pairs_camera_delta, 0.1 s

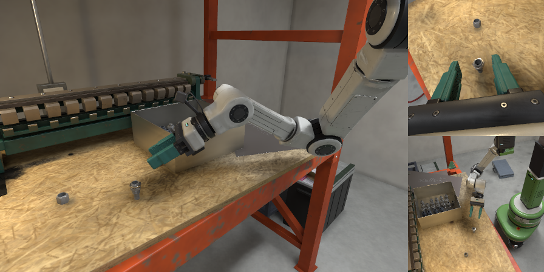R -119 49 614, -85 52 8, -14 -38 92, 50. Camera 393, 0 -93 -38

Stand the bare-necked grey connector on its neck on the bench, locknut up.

done
